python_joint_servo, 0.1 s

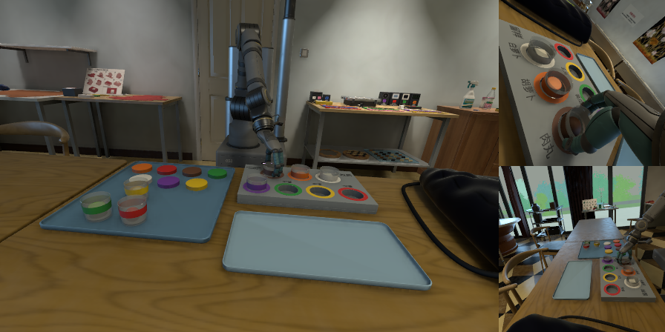R joints 19 1 33 135 38 10 -46, 421 125 41, 0 1 -100, 91 41 0, 45, tips 14 9 105, 20 67 106, 5 67 105. Torso joints 396. Base. Camera 1076 102 299, -93 -6 -36, -9 100 4
arm.servo_j([0.329, 0.019, 0.577, 2.357, 0.667, 0.167, -0.802])
arm.gripper.move(0.045)
arm.move_thumb(0.014, 0.009, 0.105)
arm.move_index(0.020, 0.067, 0.106)
arm.move_middle(0.005, 0.067, 0.105)
torso.move(0.396)
base.move(0.000, 0.000, 0.000)

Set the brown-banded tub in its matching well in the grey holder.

arm.servo_j([0.329, 0.031, 0.579, 2.359, 0.680, 0.154, -0.819])
arm.gripper.move(0.030)
arm.move_thumb(0.015, 0.021, 0.104)
arm.move_index(0.020, 0.061, 0.104)
arm.move_middle(0.005, 0.062, 0.104)
